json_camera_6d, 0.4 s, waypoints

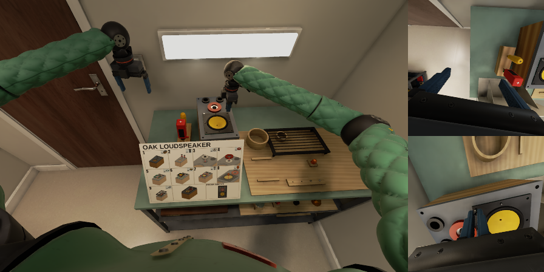R 127 -145 849, 0 63 78, 9 78 -62, 8. L -301 -207 712, 0 63 78, 99 10 -8, 110. Base. Camera 780, 0 -63 -78
{"right": {"position": [0.127, -0.145, 0.849], "rotation": [0.996, -0.067, 0.059, 0.089, 0.776, -0.624], "gripper": 0.008}, "left": {"position": [-0.301, -0.207, 0.712], "rotation": [0.130, -0.770, 0.624, 0.991, 0.102, -0.082], "gripper": 0.110}, "base": [0.000, 0.000, 0.000]}

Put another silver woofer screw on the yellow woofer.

{"right": {"position": [0.127, -0.142, 0.854], "rotation": [0.996, -0.074, 0.058, 0.094, 0.774, -0.626], "gripper": 0.000}, "left": {"position": [-0.301, -0.208, 0.713], "rotation": [0.130, -0.771, 0.624, 0.992, 0.102, -0.080], "gripper": 0.110}, "base": [0.000, 0.000, 0.000]}
